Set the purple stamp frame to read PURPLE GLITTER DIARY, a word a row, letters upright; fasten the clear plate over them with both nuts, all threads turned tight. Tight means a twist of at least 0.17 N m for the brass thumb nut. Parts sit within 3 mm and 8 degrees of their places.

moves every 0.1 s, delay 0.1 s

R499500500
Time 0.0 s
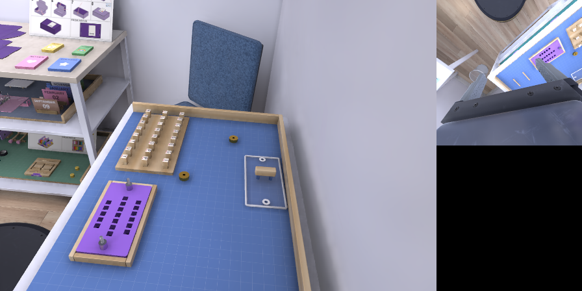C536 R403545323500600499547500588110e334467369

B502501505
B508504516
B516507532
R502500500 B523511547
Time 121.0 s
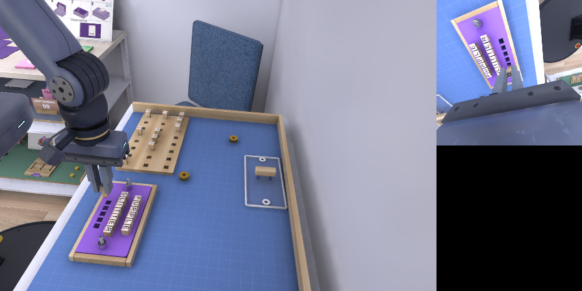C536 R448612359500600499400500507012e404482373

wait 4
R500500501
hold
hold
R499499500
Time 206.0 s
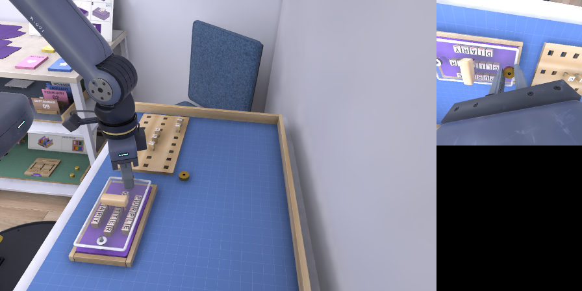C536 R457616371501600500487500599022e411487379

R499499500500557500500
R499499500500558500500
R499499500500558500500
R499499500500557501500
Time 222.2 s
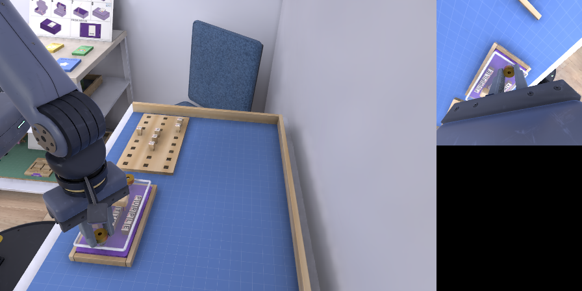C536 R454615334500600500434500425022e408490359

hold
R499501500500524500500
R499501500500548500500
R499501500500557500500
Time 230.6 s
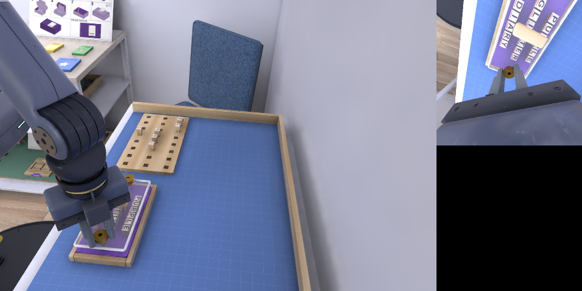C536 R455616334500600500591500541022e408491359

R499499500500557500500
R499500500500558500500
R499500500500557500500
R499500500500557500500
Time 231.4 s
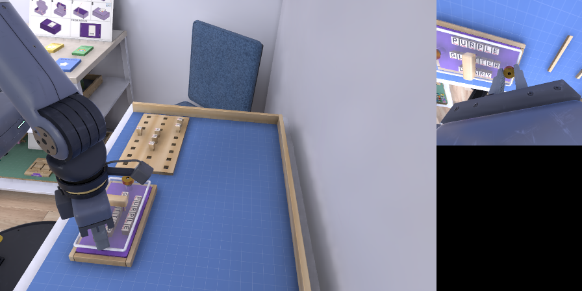C536 R455616334501600500526499403022e408491359

R498500500500533500500
hold
hold
hold
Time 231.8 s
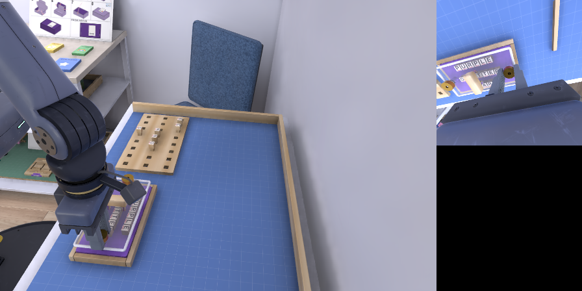C536 R455616334501600500497500400022e408491359

R499500500500500500510
R499500500500500500508
R499499500
hold
R499499500500487500500
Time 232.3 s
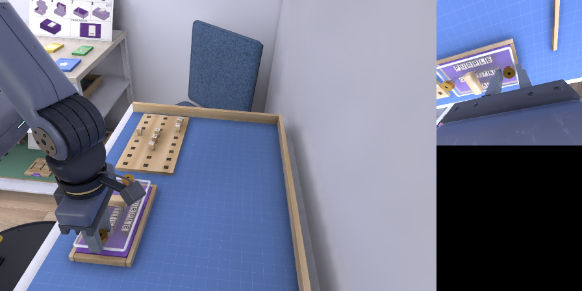C536 R454616334500600500497500400032e408491359

R500500500500464500500
R500500500500448500500
R499499500500443500500
R499499500500443500500
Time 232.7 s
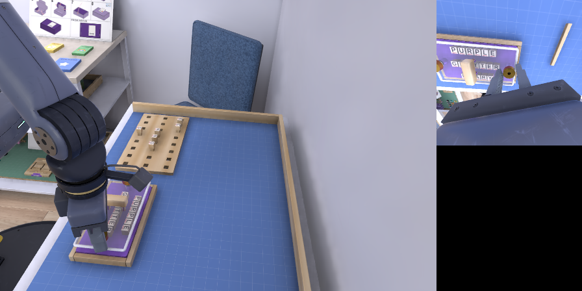C536 R454616334500600500551499414030e408491359

R499499500501443500500
R500500500501442500500
R500500500500442499500
R499499500500443499500
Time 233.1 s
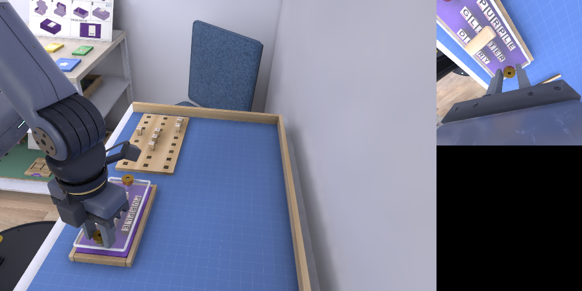C536 R454616334500600500598500482030e408491359

R499499500500443500500
R499499500500443500500
R500500501500442500500
R499500500500442500500
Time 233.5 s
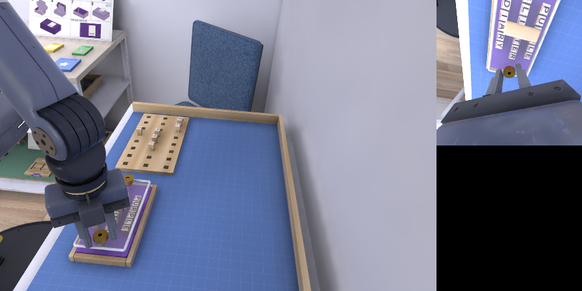C536 R454616334500600500578500563030e408491359

R499499500500443500500
R499499500500443499500
R500499500500443499500
R499500500500442500500
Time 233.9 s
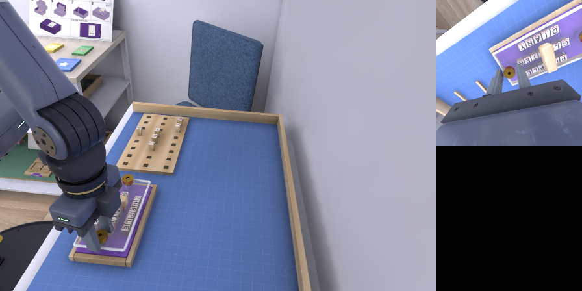C536 R454616334501600500503500600030e408491359

R499500500500443500500
R499499500500443500500
R499499500500443500500
R500499500500443500500
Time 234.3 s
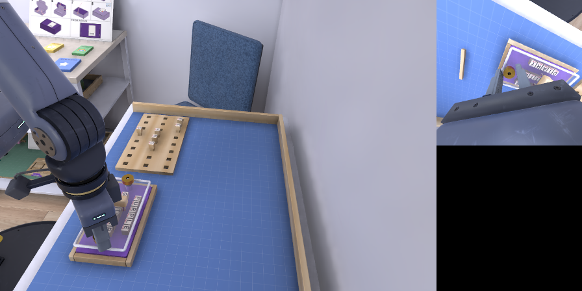C536 R454616334500600500426500568030e408491359

R500500500500442499500
R499500500500442499500
R499499500500443500500
R499499500500443500500
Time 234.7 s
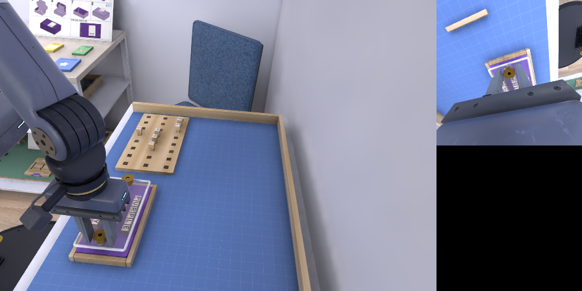C536 R454616334500600500401500488030e408491359

R500500500500442499500
R499500500500455499470
R499499500500479500500
hold
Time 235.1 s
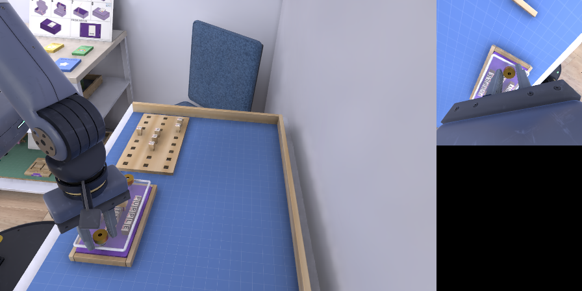C536 R454616334501600500433500426023e408491359

hold
R499499500500513500500
R499499500500536500500
R499499500500552500500
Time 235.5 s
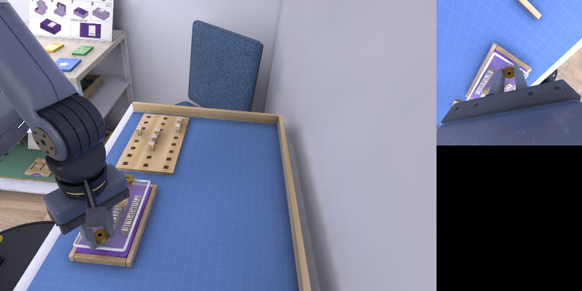C536 R454616334500600500424500435022e408491359

R499499500500556500500
R499499500500557500500
R499499500500557501500
R499499500500557501500
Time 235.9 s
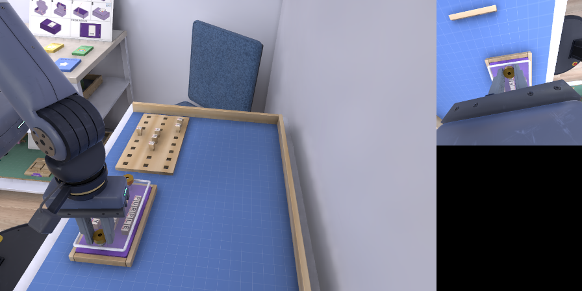C536 R454616334501600500401501514022e408491359

R499499500500558500500
R499499500500558500500
R499499500500557501500
R499499500500557501500
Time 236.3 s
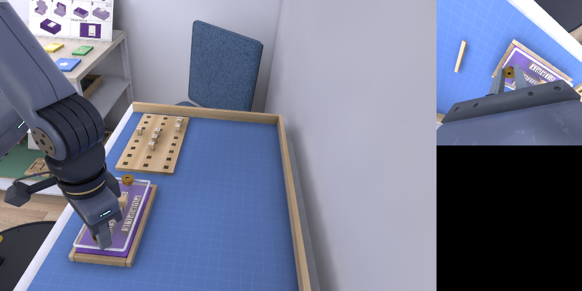C536 R454616334501600500446501584022e408491359

R499499500500557500500
R499499500500557500500
R499499500501557500500
R499499500500557500500
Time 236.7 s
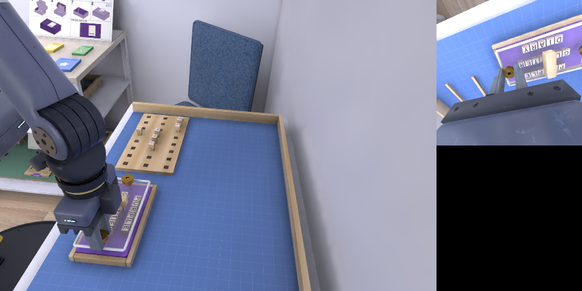C536 R454616334500600500528500596022e408491359

R499499500500558500500
R499499500500557500500
R499499500500558500500
R499499500500557500500
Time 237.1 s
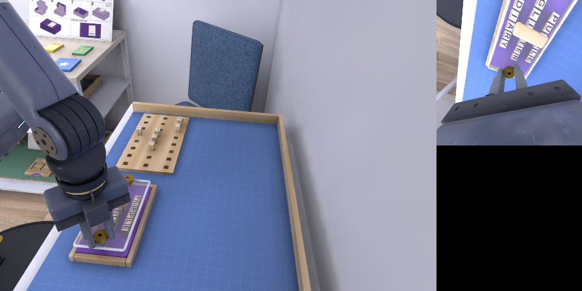C536 R454616334500600500591500541022e408491359

R499499500500557500500
R499500500500558500500
R499500500500558500500
R499500500500557500500
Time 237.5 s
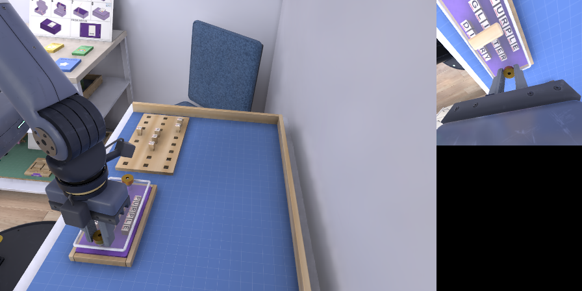C536 R454616334500600500590500457022e408491359

R499500500500557500500
R499500500500558500500
R499500500500558500500
R499500500500545500500
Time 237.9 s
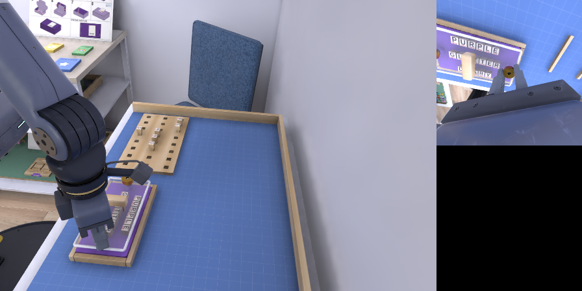C536 R454616334500600500527500404022e408491359

R499500500500522500500
hold
hold
R499500500500500500510
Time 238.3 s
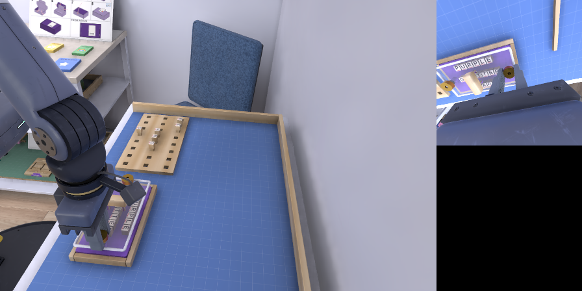C536 R454616334500600500497500400022e408491359

R499500500500500500508
hold
R500499500
R500499500500496500500
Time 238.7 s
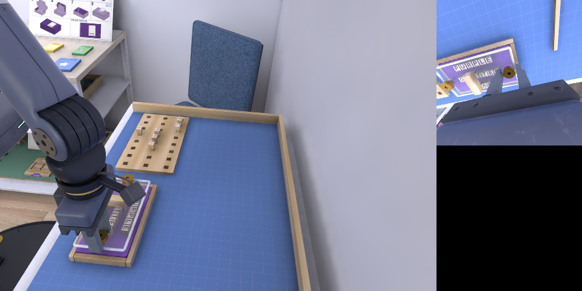C536 R454616334500600500497500400030e408491359

R500499500500476500500
R499499500500455500500
R499499500500445500500
R499499500500443500500
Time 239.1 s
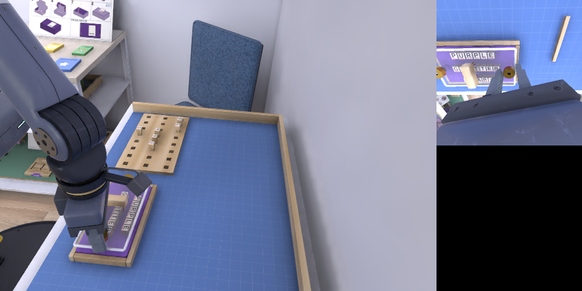C536 R454616334500600500541500409030e408491359

R500500500500443500500
R500500501501443500500
R499499500501443500500
R499499500500443499500
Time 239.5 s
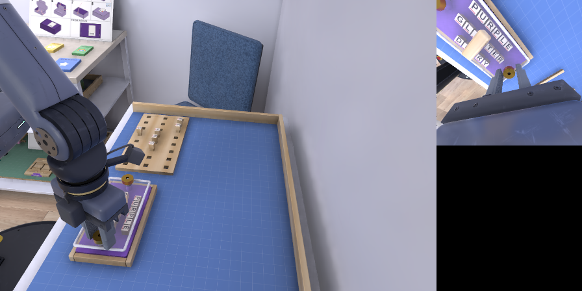C536 R454616334500600500596500472030e408491359

R499500500500443499500
R499500500500443500500
R499499500500443500500
R500499500500442500500
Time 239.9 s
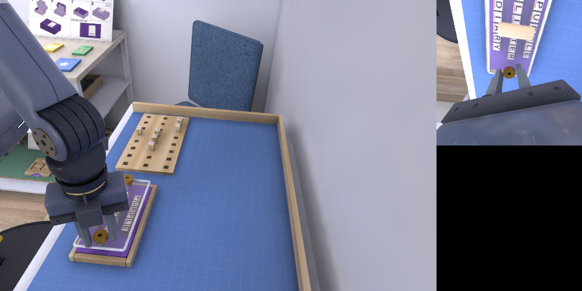C536 R454616334500600500584500554030e408491359

R500499500500443500500
R499500500500443500500
R499500500500442500500
R499499500500442500500
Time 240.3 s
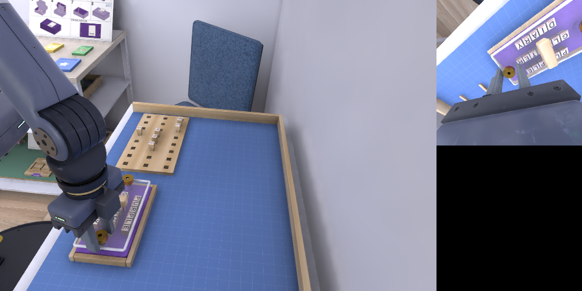C536 R454616334500600500514500599030e408491359

R499499500500443500500
R499499500500443500500
R500500500500443500500
R500500500500443499500
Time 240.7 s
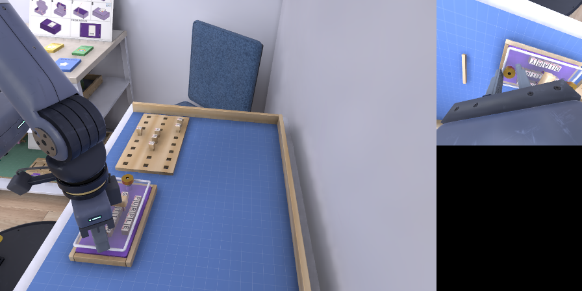C536 R454616334500600500433500575030e408491359

R499500501500443499500
R499499500500443500500
R499499500500443500500
R499499500500443500500
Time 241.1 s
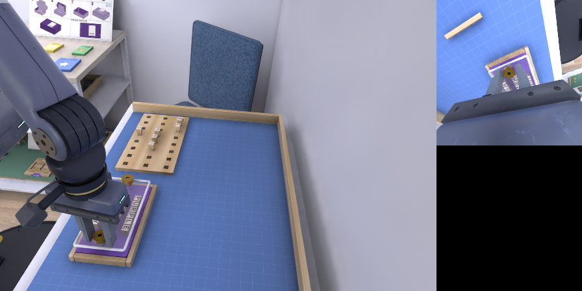C536 R454616334500600500400500499030e408491359

R499499500500442500500
R500500500500446500470
R500500500500467500500
hold
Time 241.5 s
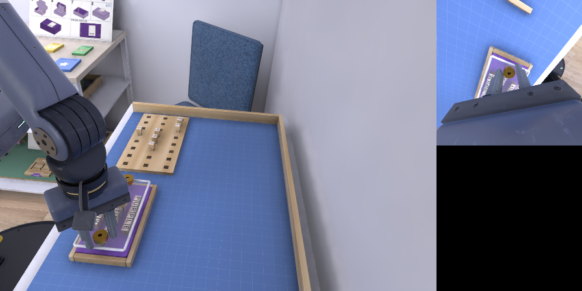C536 R454616334500600500431500428023e408491359

R499499500500498499500
R499499500500504499500
R499499500500524500500
R499499500500545500500
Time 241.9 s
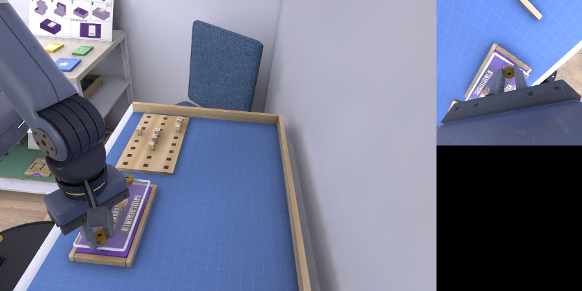C536 R454616334500600500429500429022e408491359

R499499500500556500500
R499499500500558500500
R499499500500557500500
R499499500500557500500
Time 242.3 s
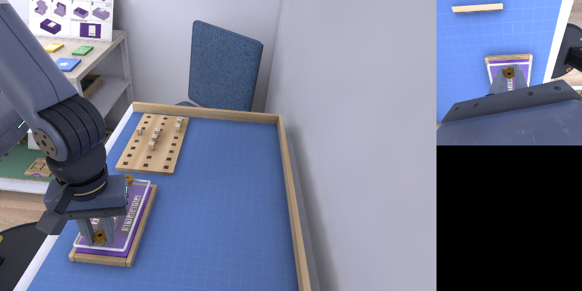C536 R454616334500600500400500503022e408491359

R499499500500557500500
R499499500500558500500
R499499500500558500500
R499499500500558500500
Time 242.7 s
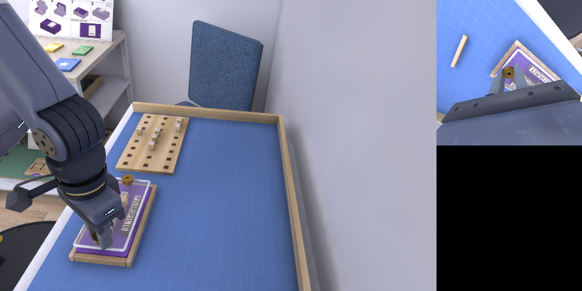C536 R454616334501600500437500578022e408491359

R500499500500558500500
R500499500500557500500
R499499500500557500500
R499499500500558500500
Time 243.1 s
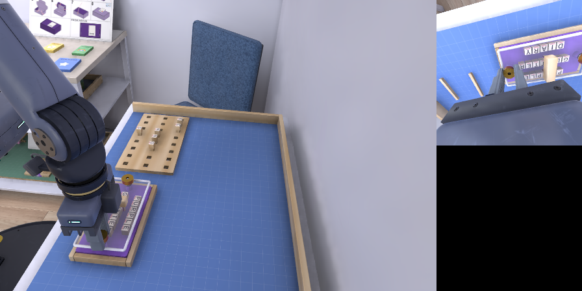C536 R454616334501600500518500598022e408491359

R499499500500557501500
R499499500501557500500
R499499500500557500500
R499499500500557500500
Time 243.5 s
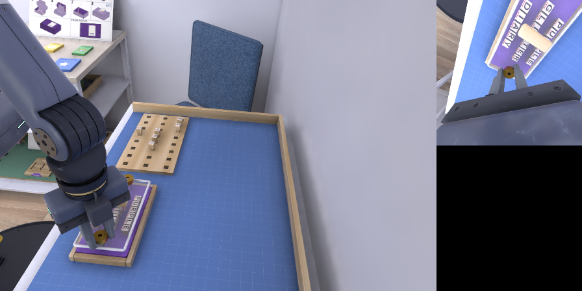C536 R454616334501600500586500550022e408491359

R499499500500558500500
R499499500500558500500
R499499500500557500500
R499499500500558500500
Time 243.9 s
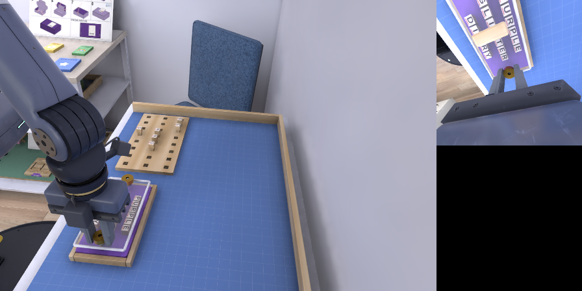C536 R454616334501600500595499468022e408491359

R499499500500558500500
R499499500500557500500
R499499500500557500500
R499499500500553500500
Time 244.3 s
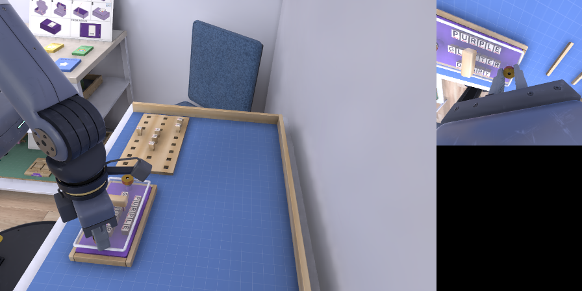C536 R454616334501600500537499407022e408491359

R499499500500534500500
hold
hold
hold
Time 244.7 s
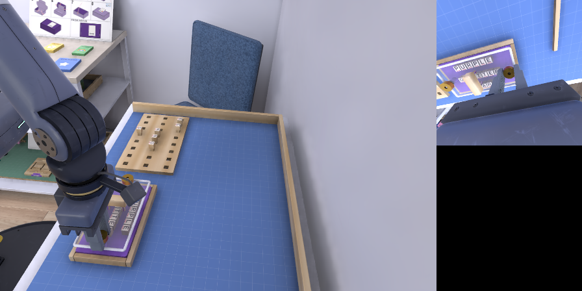C536 R454616334501600499497499400022e408491359

R499499500501500500510
R499499500501500500508
R499499500500500500500
hold
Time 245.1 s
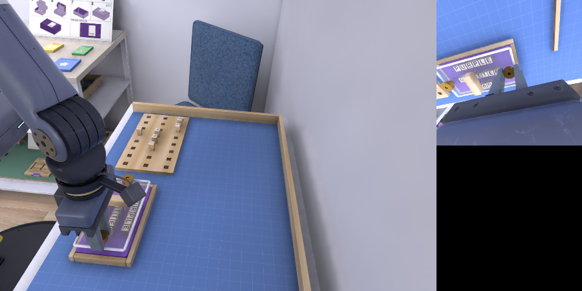C536 R454616334501600500497500400022e408491359

hold
hold
R500499500500487500500
R500499500500464500500
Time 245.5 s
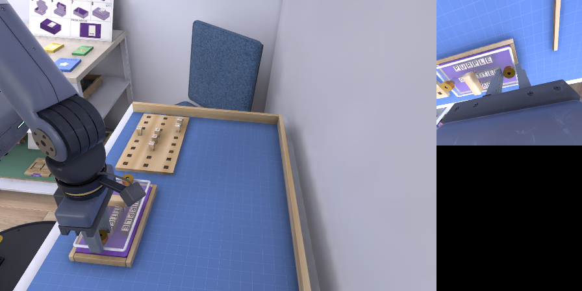C536 R454616334500600500504500400030e408491359

R499500500500448500500
R499500500500444500500
R499500501500443500500
R499499501500443500500
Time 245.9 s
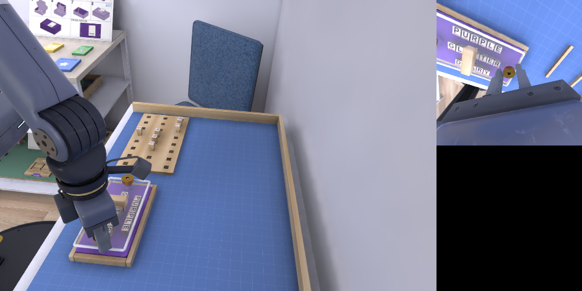C536 R454616334500600500575500434030e408491359

R499499500500443500500
R500499500500443500500
R500500500501443500500
R499500500501442500500
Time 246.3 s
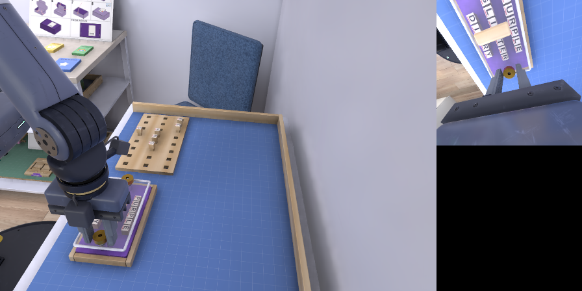C536 R455616334500600500599500514030e408491359

R499499500500442499500
R499499500500443499500
R499499500500443500500
R499500500500443500500
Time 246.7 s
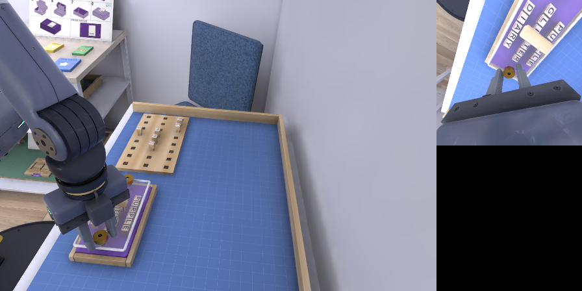C536 R454616334500600500554500584030e408491359

R500500500500442500500
R499499500500443500500
R499499500500443500500
R499499500500443500500
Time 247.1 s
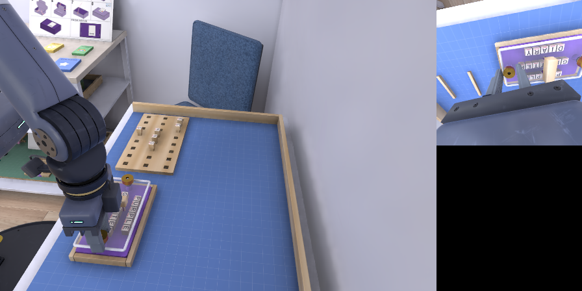C536 R454616334500600500471500596030e408491359

R500500500500442500500
R500500500500442499500
R499500500500443499500
R499499500500443500500
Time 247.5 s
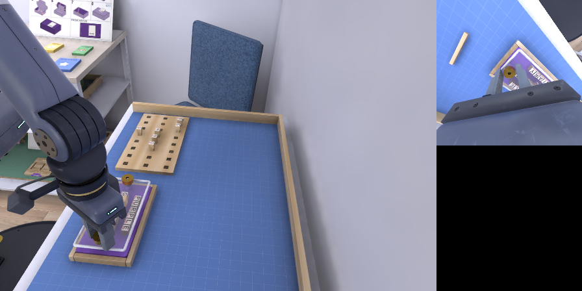C536 R454616334501600500408501540030e408491359

R499499500500443500500
R499499500500443500500
R499499500500443500500
R500499500500442499500
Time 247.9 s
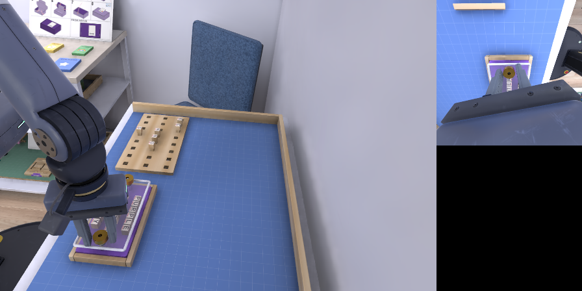C536 R454616334500600500409500458030e408491359

R500500500500455499470
R499500500500478500500
hold
hold
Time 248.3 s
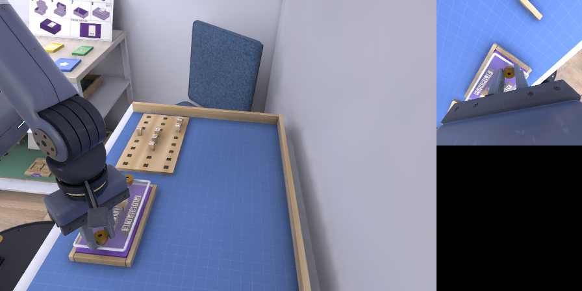C536 R454616334500600500434500425023e408491359

hold
hold
R499499500500513500500
R499499500500535500500
R499499500500551500500
